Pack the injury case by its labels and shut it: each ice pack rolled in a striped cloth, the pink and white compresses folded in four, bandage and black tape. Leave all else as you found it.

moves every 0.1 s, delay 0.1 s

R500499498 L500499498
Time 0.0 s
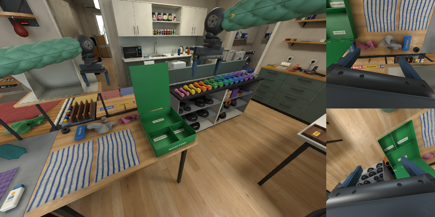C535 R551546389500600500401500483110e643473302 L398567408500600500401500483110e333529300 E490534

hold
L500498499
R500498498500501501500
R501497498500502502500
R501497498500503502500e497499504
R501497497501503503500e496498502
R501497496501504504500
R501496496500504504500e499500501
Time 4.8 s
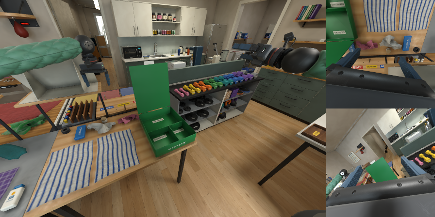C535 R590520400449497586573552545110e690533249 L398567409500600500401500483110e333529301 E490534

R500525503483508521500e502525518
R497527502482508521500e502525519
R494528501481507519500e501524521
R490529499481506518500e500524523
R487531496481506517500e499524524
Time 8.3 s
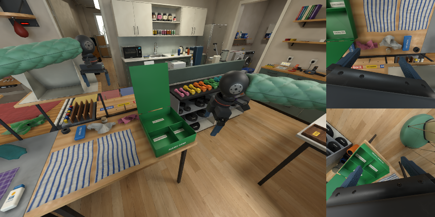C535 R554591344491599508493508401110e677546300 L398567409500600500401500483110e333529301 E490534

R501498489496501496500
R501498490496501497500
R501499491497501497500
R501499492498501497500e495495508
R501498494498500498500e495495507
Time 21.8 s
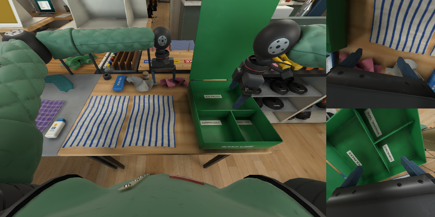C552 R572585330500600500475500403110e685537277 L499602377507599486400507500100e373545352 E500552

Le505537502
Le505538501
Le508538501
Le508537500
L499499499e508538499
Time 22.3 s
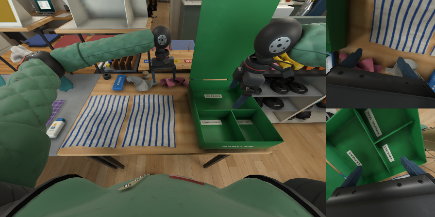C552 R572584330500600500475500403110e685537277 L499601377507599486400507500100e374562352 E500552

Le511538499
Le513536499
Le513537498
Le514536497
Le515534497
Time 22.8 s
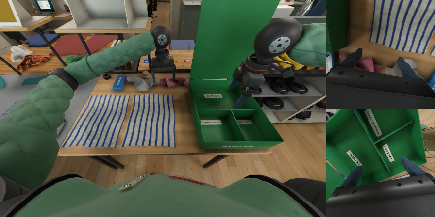C552 R572584330500600500475500403110e685537277 L498601377507599486400507500100e378580351 E500552

hold
L499499499500500500500e505511499
Le504505500
hold
hold
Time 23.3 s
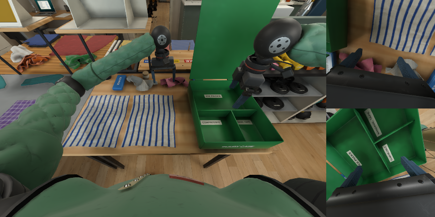C552 R572584330500600500475500403110e685537277 L498601377507599486400507500100e382590350 E500552

hold
L502505501500500501496e500492503
L506512504e501482506
L509518509499500502500e502474509
L512521513499500503500e508470512
L513520517499500503500e515474513
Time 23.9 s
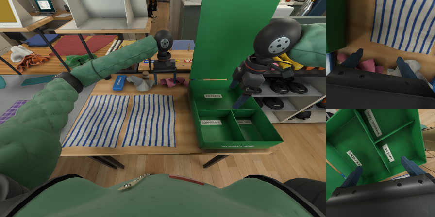C552 R572584330500600500475500403110e685537277 L501606379505599485400505500096e382583352 E500552

L514516520499500503500e522487512
L515511524498500502500e525500510
L515506525497500500500e526503509
L513503523497500499500
L511500521497500499500
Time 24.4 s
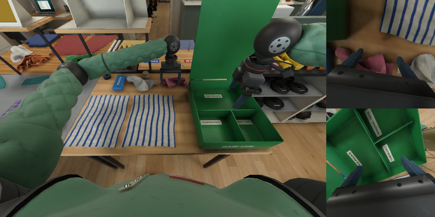C552 R572584330500600500475500403110e685537277 L509615390500598481400500500096e391576358 E500552

L508499516498500499500
L505499510499500499500
L502499505
hold
L499498499500500500500
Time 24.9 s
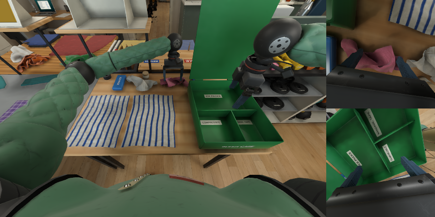C552 R572584330500600500475500403110e685537277 L513615398502597478400502500096e397577360 E500552

hold
L499498500
L502499505500500499500
L506499511500500498500
L511499517499500498500
L514498520499500497500
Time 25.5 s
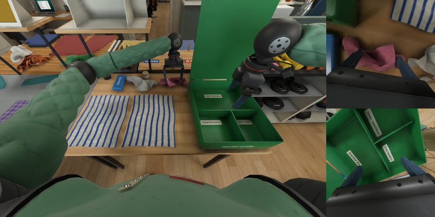C552 R572584330500600500475500403110e685537277 L514615401503597477400503500096e399577360 E500552

L516498521499500497500
L518498520500500497500
L520498519500500497500
L520499517499500497500
L521499516499500498500
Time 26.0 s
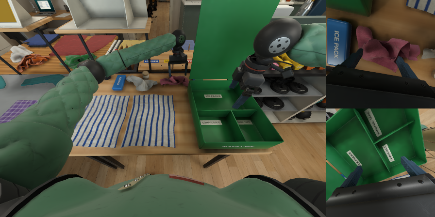C552 R572584330500600500475500403110e685536277 L524615412508597475400508500096e410577363 E500552

L523500515499500498500e533497505
L525500510499500497500
L526500505499500497500
L527500501
L528500499500500499500
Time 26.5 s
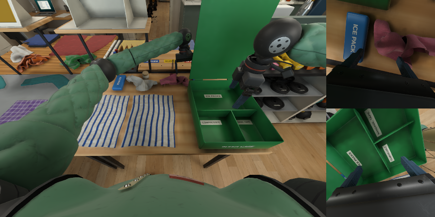C552 R571584330500600500475500403110e684536277 L538616419512595472401512500096e427576365 E500552

L527501497499500499500
L526500495
L524500494
L520500494e525498500
L515500495500500499500
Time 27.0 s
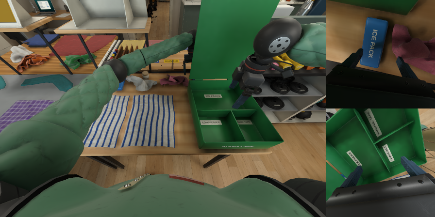C552 R571584330500600500475500403110e684536277 L550617418513595471401513500096e437577365 E500552

L510499496
hold
L501498498
hold
hold
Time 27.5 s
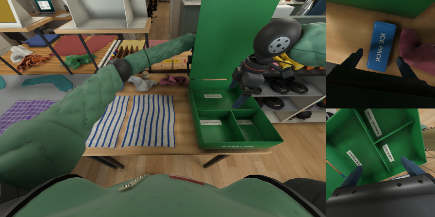C552 R571584330500600500475500403110e684536277 L556617416513595471401514500096e441576365 E500552

hold
L500501498500500501490
L500504498
L501508497500500502500
L500510497500500503500
L501509497500500504500
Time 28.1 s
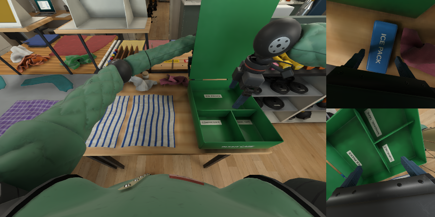C552 R571584330500600500475500403110e684536277 L556620416511595471401512500086e442577365 E500552

L500508497500500503500
L500505497500500502500
L500504497
hold
hold
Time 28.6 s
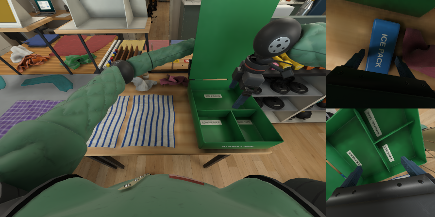C552 R571584330500600500475500403110e684536277 L557624415507595470400507500086e445578365 E500552

hold
L499498499
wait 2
L499498499501500500496
hold
L499498499500500500496
L499498499500500500496
hold
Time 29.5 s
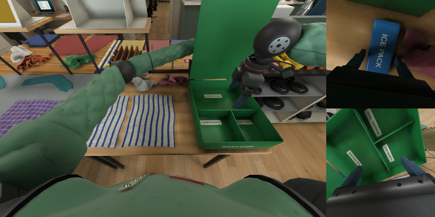C552 R571584330500600500475500403110e684536277 L557624415507595471400507500082e444578365 E500552

hold
L499499499500500500496
hold
L499498499500500500496
hold
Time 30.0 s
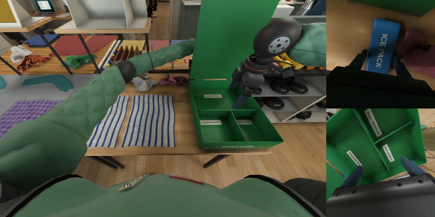C552 R571584330500600500475500403110e684536277 L557624415507595471400507500074e445578365 E500552

L499498498500500500496
hold
L499498499500500500496
hold
L499498499500500500496
L499498499500500500505
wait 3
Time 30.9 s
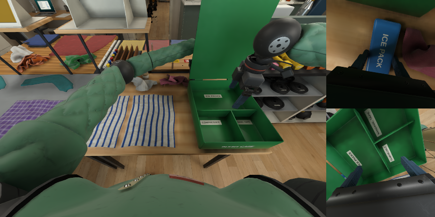C552 R571584330500600500475500403110e684536277 L557624415507595471400507500067e445578365 E500552

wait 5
L500498498
hold
hold
hold
L498490500500500499500
L497482501500500498500
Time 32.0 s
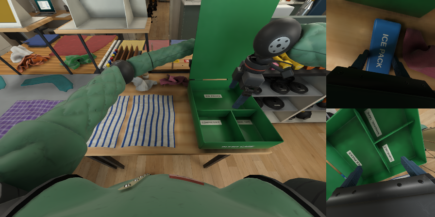C552 R571584330500600500475500403110e684536277 L557624415506595471400507500067e445578365 E500552

L493474502500500497500e498489502
L487473503500500497500
L478479505500500497500
L470488504
L467494504500500498500
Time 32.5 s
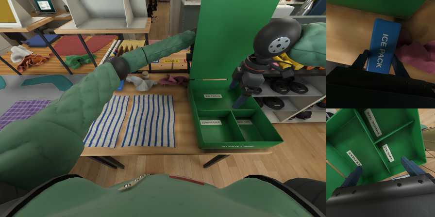C552 R571584330500600500475500403110e684536277 L550614417511595471401512500067e438574366 E500552

L466496502
L465497500
L466497496e475501498
L467497490500500501500
L469497484
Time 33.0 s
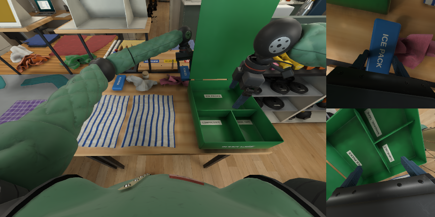C552 R571584330500600500475500403110e684536277 L533613417512595471401513500067e422575365 E500552

L472497480501500502500
L474498477501500502500
L477498474501500502500
L480498472500500502500
L483497470500500502500
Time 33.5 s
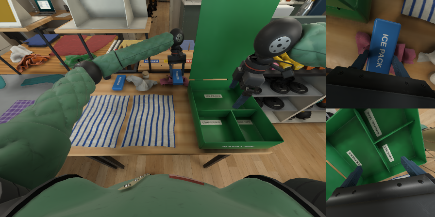C552 R571584330500600500475500403110e685536277 L520613405509596474400510500067e405577361 E500552

L485498469500501502500
L486498469500505501500e487501496
L486498468500510501500e486498496
L486497468500513500500e485486498
L486497467500515500500e486482499
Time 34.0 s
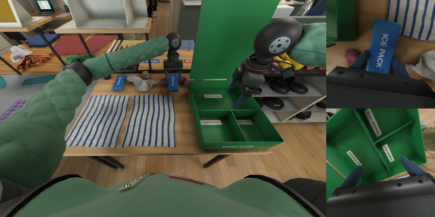C552 R572584330500600500475500403110e685537277 L512613389504596474401507510067e394578358 E500552

L485495469500515500500e488489498
L486497468499515500500e491497497
L486497470499516500500e491490498
L486497472499517500500e490481499
L486497475499517501500e494485500
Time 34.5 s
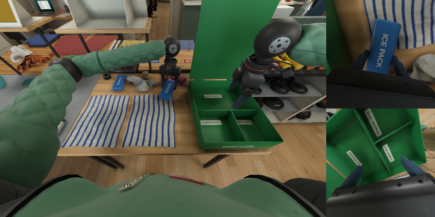C552 R572584330500600500475500403110e685537277 L505612373497596474408507538067e386571357 E500552

L486497477499517501500e495493499
L487498479499517501500e496488500
L487498480499517500500e495479500
L488498481499516501500e498484501
L487498481499517501500e496495499
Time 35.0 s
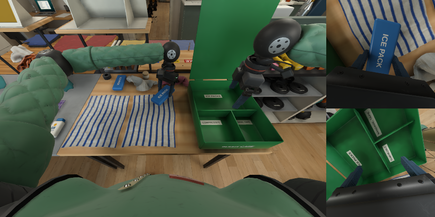C552 R572584330500600500475500403110e685537277 L498612362488596475424507564067e381562356 E500552

L488499482499517501500e497500499
L488498483499517500500e498486500
Re499502502 L488500483499516501500e498479500
L489498484500516501500e498485500
L489498484500517500500e498494499
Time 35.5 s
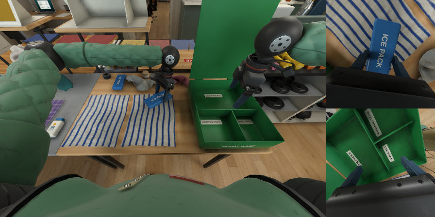C552 R572583330500600500475500403110e685537277 L493612353479595479447507584067e379555355 E500552

L489501484499517500500e497499499
L489501485499516501500e499489501
L490501486500516501500e502479501
L490503486500517500500e500485499
L491504486500517500500e498496500
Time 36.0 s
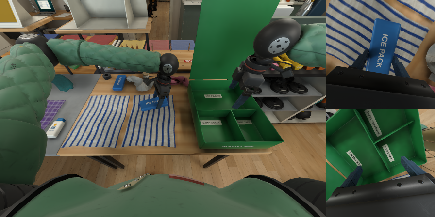C552 R572584330500600500475500403110e685537277 L487614345473595486475507597067e377549355 E500552

L491505488500514500500e498504499
L493502490500512500500e500501500
L494505491500510500500
L496500494500507500500
L498500497500504500500
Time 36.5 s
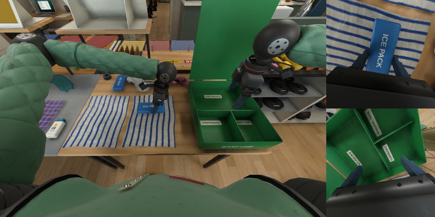C552 R572585330500600500475500403110e685536277 L484617341471595493498507600067e376548354 E500552

hold
hold
hold
L499501498
L499504497
L500507496
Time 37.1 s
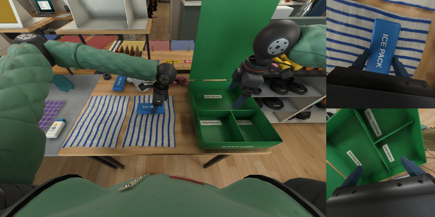C552 R572585330500600500475500403110e685536277 L484619340471595493500507600067e376549354 E500552

L500508495
L500508495
L500506496
L500504497
L499503498
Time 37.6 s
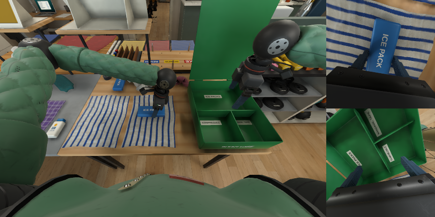C552 R572585330500600500475500403110e685536277 L484623338471595493500507600067e377552354 E500552

hold
hold
L500498499
hold
hold
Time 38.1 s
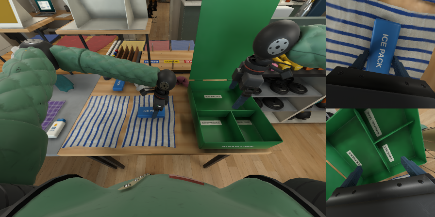C552 R572585330500600500475500403110e685536277 L484624338471595493500507600067e377552354 E500552

L499498499
L499498499500500500519
hold
hold
L499499499
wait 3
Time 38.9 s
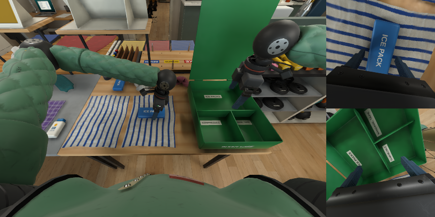C552 R572585330500600500475500403110e685537277 L484624338471595493500507600086e377552355 E500552

hold
L499492499
L499485499
L499478499
L498475500501500498500
L493477506502500495500
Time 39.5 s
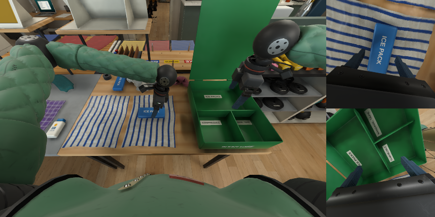C552 R572585330500600500475500403110e685537277 L484617338471595493501507600086e376549354 E500552

L487483513503499492500
L482490516503499492500
L480493517503500494500e471498482
L481496517503500495500
L484497515502500496500
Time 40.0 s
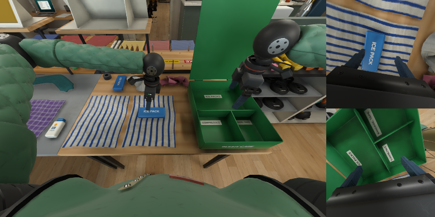C552 R572584330500600500475500403110e685536277 L477610346482598498500502600086e363545346 E500552

L488498511501500497500
L491499507
L495499503501500499500
hold
L499499499
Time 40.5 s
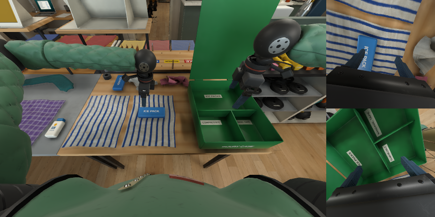C552 R572584330500600500475500403110e685536277 L472610350486599500500500600086e355546341 E500552

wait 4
L499500499
hold
hold
hold
R499499499
Re499499504 Le503498501
Re499495503 L499500499e503496502
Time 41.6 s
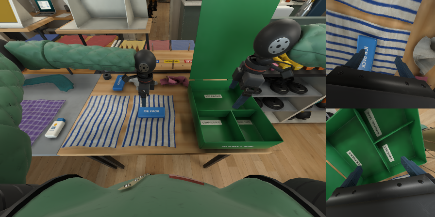C552 R572584330500600500475500403110e685536277 L472610350486599500500500600086e355546341 E500552

Re499491503 Le503495502
Re499490503 Le502496502
Re499489504 L499498499e502494502
R499499500e499490504 L499499499e503495502
R499498500e499492504 L500498499e503496502
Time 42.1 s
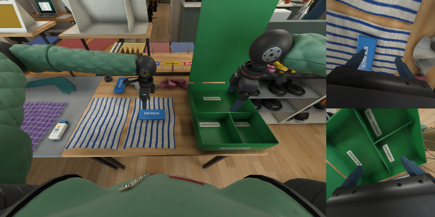C552 R572591330500600500475500403110e686539277 L472617350486599500500500600086e355549341 E500552

hold
R499498499
hold
hold
hold
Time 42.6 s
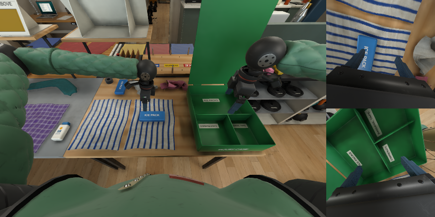C552 R572594331500600500475500403110e686540277 L472620350486599500500500600086e355551341 E500552

R490500502500499500460 L497499501500500500460
R480503506500498500460 L496499503500500499460
R470506512500498500460 L494499505500500498460
R465508515500498500460 L493500506500500498473
R463509516500497500460e475494550 L493500506500500498500
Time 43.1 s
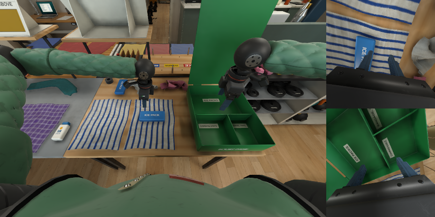C552 R563596335500600500477500403076e681538288 L471620352488599500500500600046e353551340 E500552

R463510515500496500469e471496550 L493500506
R463510515500496500500e471498548 L493500507501500498500
R462512516501497500500e467501548 L493501507
R464513516501497500500e468502543 L494501507500500498500
R464514517500497500500 L493501507500500498500
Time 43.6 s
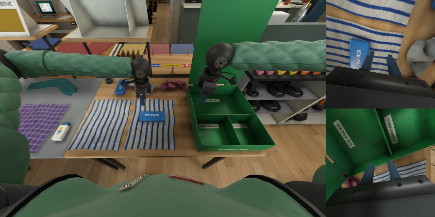C552 R544603343501600500483500401037e667536312 L468621356491600500500500600037e350552336 E500552

R465514517500497501500 L493501507500500498500
R464515517501496501500 L493501507500500498500
R466516517501496500500 L494502508500500498500
R467516517500497500500e466508532 L493503508501500498500
R468518517500497500500e466509530 L493504508501500498500
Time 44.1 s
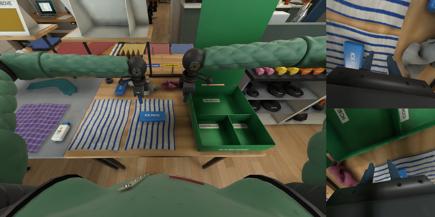C552 R526612353501600500490500401037e650539332 L464623360494600500500500600037e346553333 E500552

R468519518501496500500e466512528 L493505507500500498500
R470521518501496500500e468515525 L495506507500500498500
R472522517500496501500e469515522 L495508508500500498500
R474519517500496501500 L495506508500500498500
R478517514 L495506506
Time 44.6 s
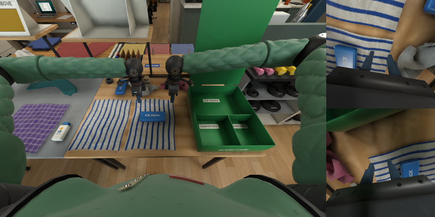C553 R510624362500600499496499400037e633545345 L461628365498600500500500600037e343556329 E500552

R484514509501498500500 L497505504500500499500
R489509506 L499502503
R495504503 L500500501
hold
hold
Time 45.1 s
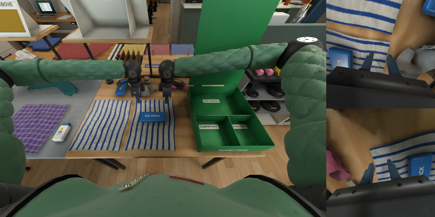C553 R503630367501600500499500400037e625549351 L460630367500600500500500600037e342557328 E500552

hold
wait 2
R502499500
R503499500 L502498499
hold
hold
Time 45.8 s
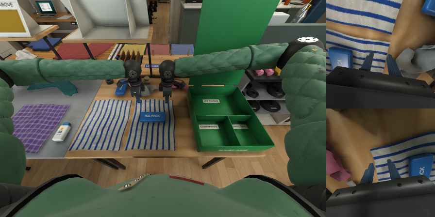C552 R504630367500600500499500400037e625549350 L460630367500600500500500600037e342557328 E500552

L501499499
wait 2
R501499499
Re499502501 L501499499e502501502
Re498500501 Le502499502
Re498499501 Le502498502
R501500499e498499501 Le504497503
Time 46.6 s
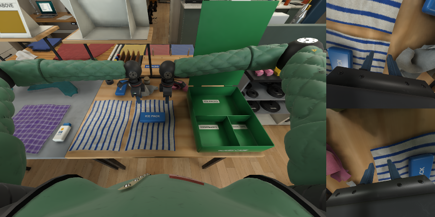C553 R504632367500600500499500400037e625550350 L460632367500600500500500600037e342558328 E500552

Re498498501 Le504497503
Re497497501 Le503495502
Re497497501 Le503494502
Re497495501 L501499499e504493503
Re497495501 Le504493503
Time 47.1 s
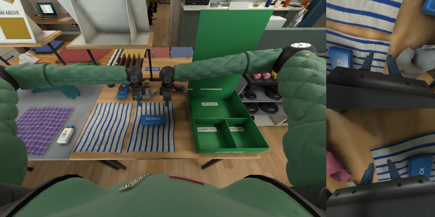C553 R504639367501600500499500400037e625555350 L460639367500600500500500600037e343562328 E500552

Re496494501 Le504492502
Re496493501 Le505491503
Re496494501 Le504491502
Re496494501 Le504491502
Re495492501 Le505490502
